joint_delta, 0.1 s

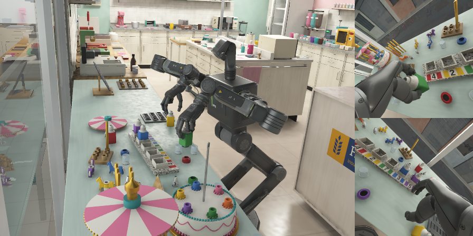R joints 118 17 -83 120 78 -99 102, 387 14 149, 0 0 -100, 100 -2 0, 57, tips 15 11 124, 24 83 125, 7 83 125, -10 40 66, -21 39 59. L joints 113 71 -81 112 73 -91 56, 482 362 164, 0 0 -100, -95 -30 0, 39, tips 15 -20 124, 24 -73 125, 6 -73 125, -10 -43 56, -22 -42 51. Torso joints 218. Base. Camera 1100 1535 724, -41 -84 -35, -90 42 5

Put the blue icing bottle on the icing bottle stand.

R529509479561532515558500t500500500i500499500m500500500r500500500l500500501 L500499500498500500499485t500486497i499507499m499507499r500501500l500500500 B500500500
